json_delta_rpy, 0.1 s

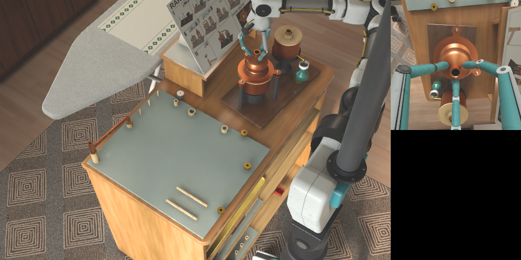R 480 -471 252, 1 -1 -100, 82 -57 1, 34, tips 0 -24 199, 20 11 199, -20 12 199. Base. Camera -146 678 1615, 37 -45 -81, -81 -58 -4

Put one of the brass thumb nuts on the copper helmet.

{"arm": {"position": {"x": 0.5, "y": -0.5, "z": 0.3}, "grip": 0.21}}
